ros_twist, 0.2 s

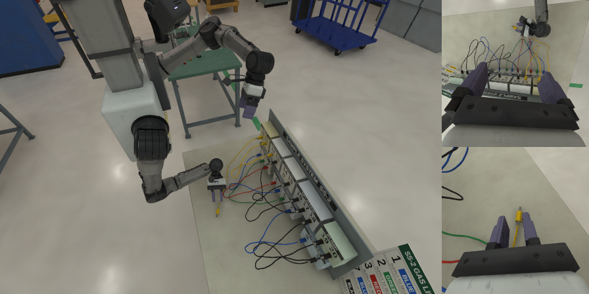R 232 -249 58, -20 -86 -47, -97 22 0, 28. L 401 -165 524, -34 -21 -92, 17 94 -28, 94. Base. Camera 175 -768 1033, 13 66 -74, 96 -26 -6

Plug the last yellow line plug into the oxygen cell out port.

right_twist: {linear: {x: -0.012, y: -0.020, z: -0.064}, angular: {x: -0.03, y: -0.01, z: -0.03}}
right_gripper: {position: 0.028}
left_twist: {linear: {x: 0.000, y: 0.000, z: 0.000}, angular: {x: 0.00, y: 0.00, z: 0.00}}
left_gripper: {position: 0.094}
cmd_vel: {linear: {x: 0.000, y: 0.000}, angular: {z: 0.00}}
